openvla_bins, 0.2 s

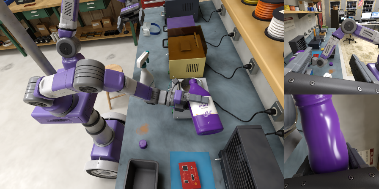R 257 42 683, 95 16 -26, -14 -52 -84, 64. L -53 -311 733, -3 84 -55, -93 18 32, 94. Camera 1635, -16 -64 -75

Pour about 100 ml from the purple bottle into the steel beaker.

128 127 127 125 128 128 147 128 128 128 128 128 128 255
